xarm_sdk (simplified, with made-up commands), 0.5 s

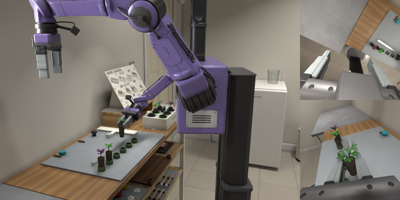R 408 -276 131, 41 83 -38, 89 -45 0, 28. L 544 219 484, 0 0 -100, 0 -100 0, 94. Base. Camera 153 1105 613, 7 -97 -24, -100 -7 -1
right.set_servo_cartesian([407.6, -276.2, 130.9, -179.5, -67.6, 63.0])
right.set_gripper_position(254)
left.set_servo_cartesian([544.1, 218.6, 484.4, 180.0, -0.1, 0.0])
left.set_gripper_position(850)
base.move(0.0, 0.0, 0.0)

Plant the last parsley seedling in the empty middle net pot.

right.set_servo_cartesian([366.3, -448.7, 146.6, -178.7, -67.9, 43.4])
right.set_gripper_position(209)
left.set_servo_cartesian([544.1, 219.0, 484.3, 180.0, -0.1, 0.0])
